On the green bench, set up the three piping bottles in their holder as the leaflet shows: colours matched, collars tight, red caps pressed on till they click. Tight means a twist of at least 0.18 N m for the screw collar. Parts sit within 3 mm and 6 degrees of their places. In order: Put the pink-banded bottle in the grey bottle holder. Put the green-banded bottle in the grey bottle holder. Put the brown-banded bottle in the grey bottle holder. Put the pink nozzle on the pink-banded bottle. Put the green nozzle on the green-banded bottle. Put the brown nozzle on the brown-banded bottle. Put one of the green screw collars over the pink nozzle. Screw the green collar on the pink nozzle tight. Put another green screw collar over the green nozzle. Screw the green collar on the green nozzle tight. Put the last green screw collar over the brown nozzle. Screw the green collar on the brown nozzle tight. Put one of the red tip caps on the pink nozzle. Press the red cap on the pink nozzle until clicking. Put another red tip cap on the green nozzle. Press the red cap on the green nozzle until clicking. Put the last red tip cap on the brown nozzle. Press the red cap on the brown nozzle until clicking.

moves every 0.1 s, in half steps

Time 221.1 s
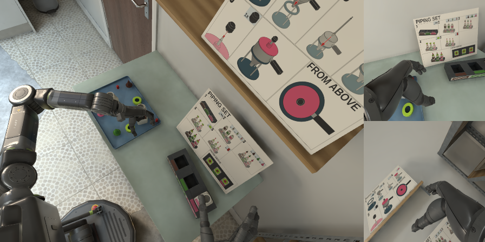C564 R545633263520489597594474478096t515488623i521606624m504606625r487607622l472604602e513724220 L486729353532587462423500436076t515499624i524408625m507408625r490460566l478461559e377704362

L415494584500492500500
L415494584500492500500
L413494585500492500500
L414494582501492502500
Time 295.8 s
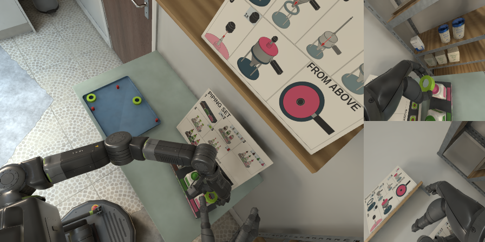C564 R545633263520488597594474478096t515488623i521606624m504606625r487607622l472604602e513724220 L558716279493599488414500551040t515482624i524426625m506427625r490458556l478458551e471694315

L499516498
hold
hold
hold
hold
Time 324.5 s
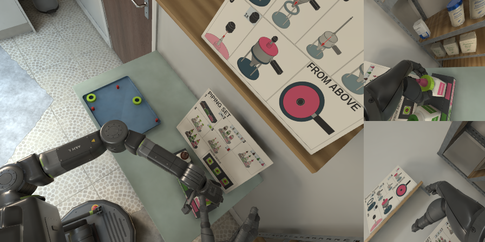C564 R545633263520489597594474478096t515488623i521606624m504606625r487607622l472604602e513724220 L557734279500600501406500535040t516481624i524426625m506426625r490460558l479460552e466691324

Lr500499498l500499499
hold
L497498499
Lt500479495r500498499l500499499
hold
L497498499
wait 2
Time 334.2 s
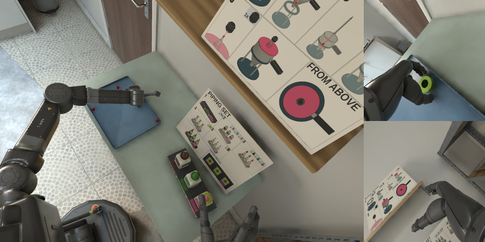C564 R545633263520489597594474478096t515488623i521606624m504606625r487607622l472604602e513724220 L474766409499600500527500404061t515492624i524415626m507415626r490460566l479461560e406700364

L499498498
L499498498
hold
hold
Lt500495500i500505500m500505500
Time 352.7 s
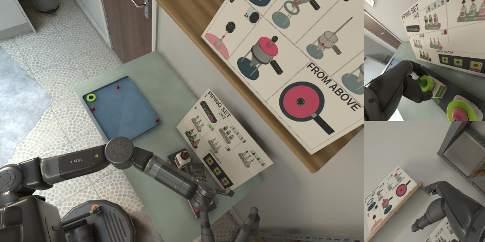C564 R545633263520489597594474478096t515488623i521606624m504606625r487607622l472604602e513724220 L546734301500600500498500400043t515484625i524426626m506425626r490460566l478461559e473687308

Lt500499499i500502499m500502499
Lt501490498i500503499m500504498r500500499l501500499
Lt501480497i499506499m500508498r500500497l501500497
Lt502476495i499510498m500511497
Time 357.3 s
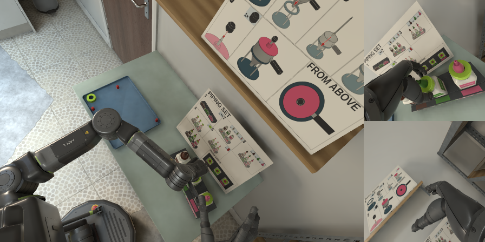C564 R545633263520489597594474478096t515488623i521606624m504606625r487607622l472604602e513724220 L547734301500600500425500434053t515487625i523419626m506419626r490460565l479461560e460684332

L500496500500374500500e566498393
L497498499501374502500
L496498500501388502500
L492500497501430502500
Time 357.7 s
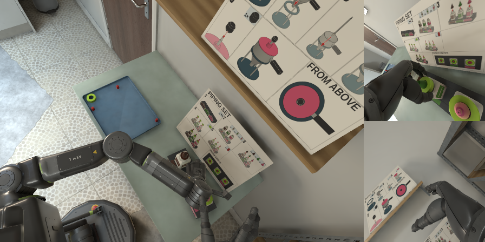C564 R545633263520489597594474478096t515488623i521606624m504606625r487607622l472604602e513724220 L547734301501600500492500400053t515487625i523419626m506419626r490460566l479461560e472685312

hold
hold
hold
Lt500499500i500501500m500502500
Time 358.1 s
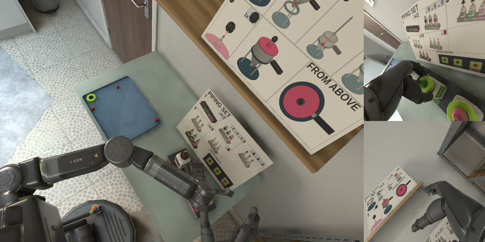C564 R545633263520489597594474478096t515488623i521606624m504606625r487607622l472604602e513724220 L546734301500600500497501400053t515487625i523419626m506419626r490460566l479461560e473686308

Lt500495500i500505500m500506500
hold
Lt500495500i500505500m500506500
Lt500500499i500505500m500506500
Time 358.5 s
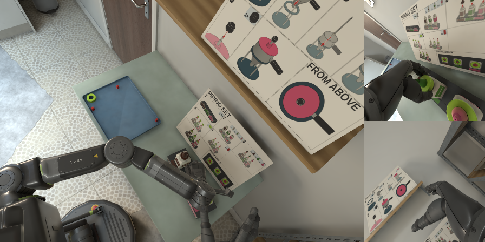C564 R545633263520489597594474478096t515488623i521606624m504606625r487607622l472604602e513724220 L547734301500600500497501400044t515484625i523425626m506425626r490460566l479461560e473686308

Li500505500m500501500
Li500506500m500500499
Lt500497500i500501500m500503499
Lt501488499i500504499m500507498r500500499l500500499
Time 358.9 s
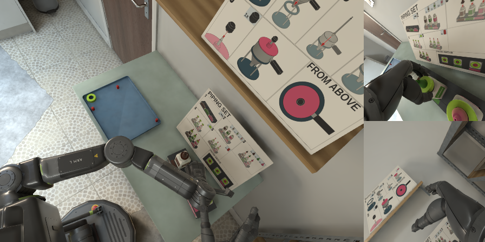C564 R545633263520489597594474478096t515488623i521606624m504606625r487607622l472604602e513724220 L547734301500600501497501400043t515485624i524428626m506427625r490460566l479461560e473686308

Lt501480497i499507498m500510497r500500497l501500497
Lt502476495i499510497m500511496
L498498501500528500500t501478496r500500497l501499497
L498498501500570500500t501480496m500511497r500500497l501500497e469486573
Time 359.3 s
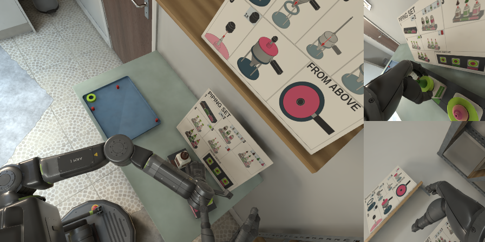C564 R545633263520488597594474478096t515488623i521606624m504606625r487607622l472604602e513724220 L547734301500600501486501401040t516483624i524429625m506428625r490460562l479461556e473686310

L498496501500600500500t501478496i499510498m500512497r500500497l500500498
L496498500498612501500t501480496i499509498m500511497r500500497l500500498
L497498499498614501500t501477495i499510498m500512497r500500497l500500498e445500593
L497498499500614500500l500499498
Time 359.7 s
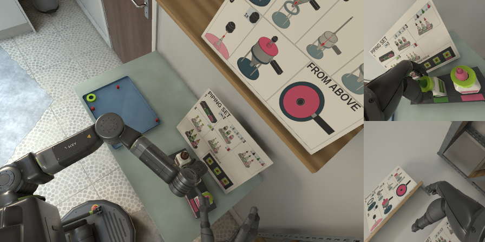C564 R545633263520489597594474478096t515488623i521606624m504606625r487607622l472604602e513724220 L547734301499600500423500436040t516483624i524429625m506428625r491460559l479461553e463684328

L497498497500612500500r500499498l500499498
L495498498497612499500e451522562
L496498500497610499500
L496498500497602499500r499499499l500499499
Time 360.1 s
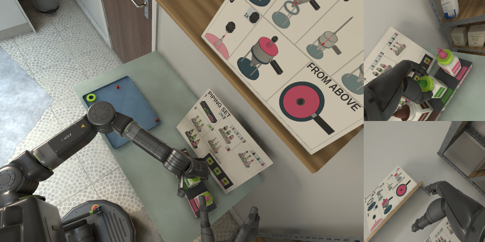C564 R545633263520489597594474478096t515488623i521606624m504606625r487607622l472604602e513724220 L546734301500600501400500504040t516483624i524429625m506428626r491459557l479460552e454687340

L497498499499594498500
L497498499500582500500
L497498499498564501500i498510498r500498499l500499500
L499498498498536501500t500479496
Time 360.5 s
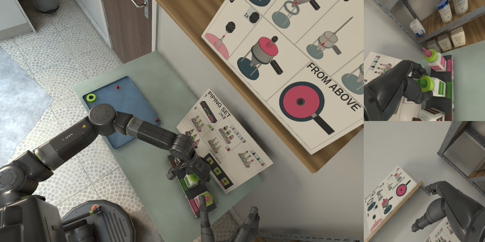C564 R545633263520489597594474478096t515488623i521606624m504606625r487607622l472604602e513724220 L546734301500600500414500551040t517483624i524429625m506428625r490458556l478458551e453693341

Lt499484498i499507499m500509498
Lt499483497i499508498m500509497
Lt499480496i499509498m500510497
L497498499500502500500t499477495i499511498m500512496
L497498499500522500500
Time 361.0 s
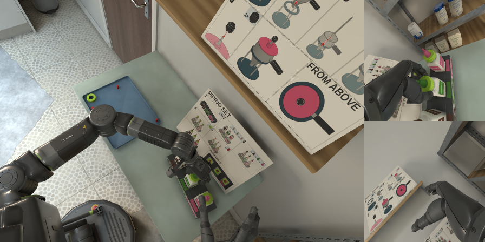C564 R545633263520489597594474478096t515488623i521606624m504606625r487607622l472604602e513724220 L546734301500600500415500553040t517483624i524429625m506428625r490457556l478458551e454694340

L496498500500546500500
L496498500500546500500
L497498499
L497498499500508500500
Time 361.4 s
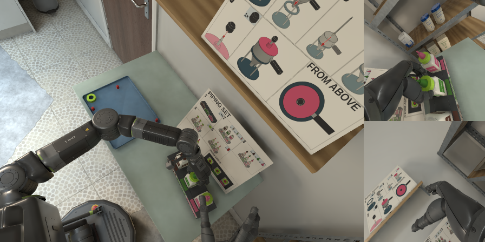C564 R545633263520489597594474478096t515488623i521606624m504606625r487607622l472604602e513724220 L546734301500600500430500571040t519483624i524428626m506428625r490457556l478458551e456696338

Lt495478495
hold
L497498499500508500500
L497498499502524499500
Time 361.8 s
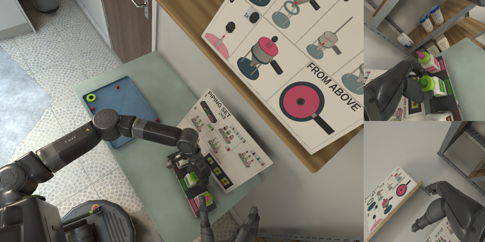C564 R545633263520489597594474478096t515488623i521606624m504606625r487607622l472604602e513724220 L546734301500600500432500573040t519483624i524428626m506428625r490457556l478458551e457696337

L496498500500532500500t494478495e521496478
L496498500500524500500
hold
Lt492478495
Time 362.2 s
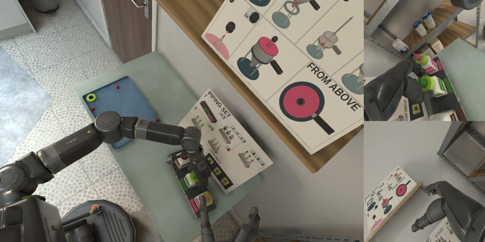C564 R545633263520489597594474478096t515488623i521606624m504606625r487607622l472604602e513724220 L546734300500600500442500581039t519483624i524428626m505428625r490457556l478458551e459696335

hold
Lt494482496i499510498m501509497
Lt496492499i500504499m501504499
L497498499500504500500t500501500i500499500m500499500
Li500499500
L497494499t499502500i500499500m500498500
L497472499t499502500i500498500m500498500
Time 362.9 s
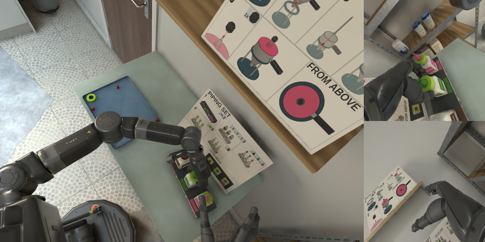C564 R545633263520489597594474478096t515488623i521606624m504606625r487607622l472604602e513724220 L546734301500600500443500582044t520485624i524426626m505426625r490457556l478458551e459696334

L498440501t499504500i500495500m500495500
L492412506502498499500t498504500i500494500m501494500r500501502l500500503
L480402514502494499500t497501500r500502506l501502505
L459424530500488500500t497499500r500501504l501503506
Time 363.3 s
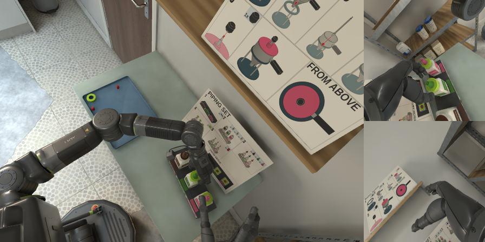C564 R545633263520489597594474478096t515488623i521606624m504606625r487607622l472604602e513724220 L545721302500600500442500581053t518489625i524420626m506420626r490458558l478459554e459689335

L437454550500486500500r500503504l500501503e440480562
L418490566501484502500t498499500r500502503l500500502
L408510574500484500500r500501503l500500502
L405524576498484501500r500500502l501501503
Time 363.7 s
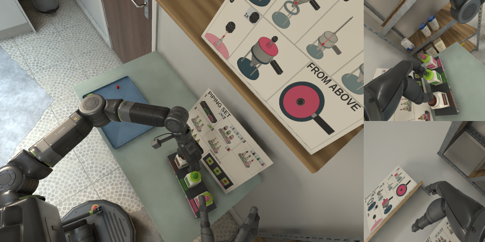C564 R545633263520489597594474478096t515488623i521606624m504606625r487607622l472604602e513724220 L531716313501600501434500575052t515487624i524420626m506420626r490461563l478460558e444688349

L401528577498484501500r500500502l500500501
L403528577498484501500r500500502l501500501e389518556
L405528576501482502500r500499501
L405528576501482502500r500499501
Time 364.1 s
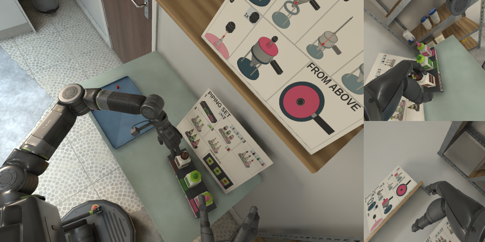C564 R545633263520489597594474478096t515488623i521606624m504606625r487607622l472604602e513724220 L512722328501600500426500567052t515487624i524420626m506420626r490461566l479461560e422692360

L404528574501484502500
L404528574498484501500
L405528576498484501500
L407526575500484500500
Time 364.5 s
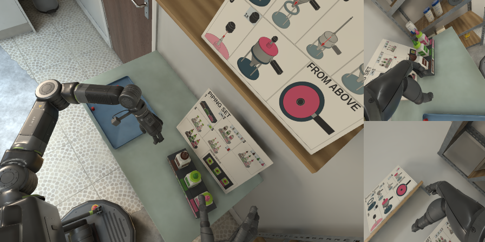C564 R545633263520489597594474478096t515488623i521606624m504606625r487607622l472604602e513724220 L494728343501600500418501558052t515487624i524420626m506420626r490460566l479461560e400695364

L406526573501484502500
L406526573501482502500
L406526573501482502500
L405526576500484500500
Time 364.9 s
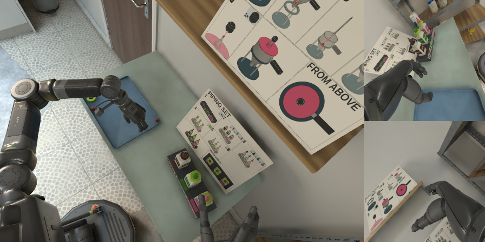C564 R545633263520489597594474478096t515488623i521606624m504606625r487607622l472604602e513724220 L475733358500600500412500548052t515487624i524420626m506420626r490460566l479461560e380696363

L405528576500484500500
L405528576500482500500
L406528573501482502500
L405528576501484502500
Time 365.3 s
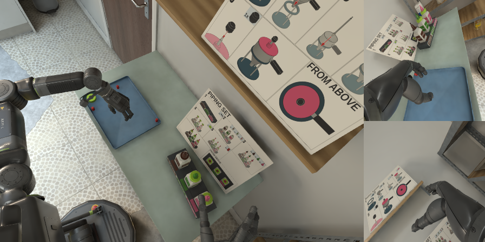C564 R545633263520489597594474478096t515488623i521606624m504606625r487607622l472604602e513724220 L457739372500600500407500538052t515487624i524420626m506420626r490460566l479461560e363693358

L405528576501484502500
L407526575500484500500e450490476
L405526576500482500500e456494476
L405526576500482500500
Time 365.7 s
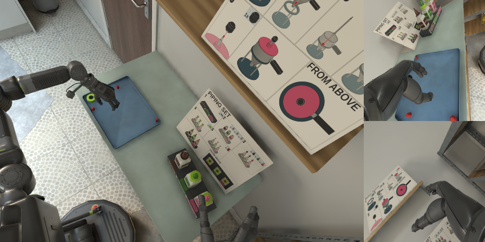C564 R545633263520489597594474478096t515488623i521606624m504606625r487607622l472604602e513725220 L439745387500600500404501527052t515487624i524420626m506420626r490460566l479461560e354690353

L404528574501482502500
L408530572501484502500
L409530572500484500500
L422534561500486500500
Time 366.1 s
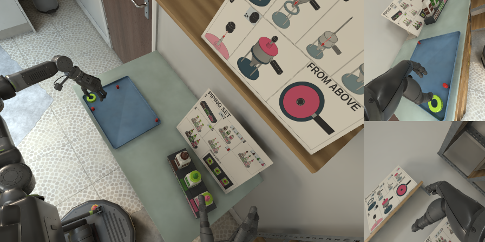C564 R545633263520489597594474478096t515488623i521606624m504606625r487607622l472604602e513724220 L420751402500600499401500516052t515487624i524420626m506420626r490460566l479461560e350689350

L442536546503488501500
L468528526
L485512511
L498500501500500500500
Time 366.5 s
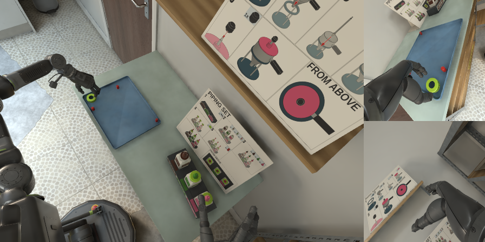C564 R544633263520489597594474478096t515488623i521606624m504606625r487607622l472604602e513724220 L412757409500600500401500511052t515487624i524420626m506420626r490460566l479461560e350690351

hold
hold
L501518497
L501538497
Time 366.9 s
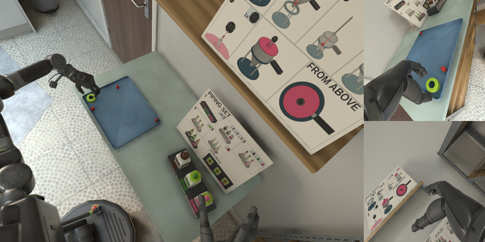C564 R545633263520489597594474478096t515488623i521606624m504606625r487607622l472604602e513724220 L412758408500600500401500511052t515487624i524420626m506420626r490460566l479461560e350690351

L501548497
L501540497
L501526497
hold
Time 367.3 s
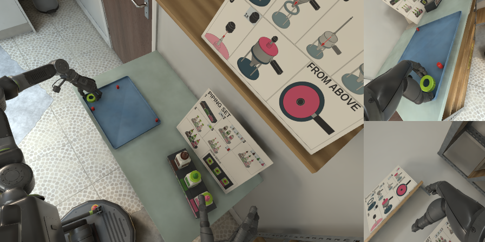C564 R545633263520489597594474478096t515488623i521606624m504606625r487607622l472604602e513724220 L412766408500600500401500511052t515487624i524420626m506420626r490460566l479461560e352691352

L499500498
hold
L499498498
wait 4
L500498496
hold
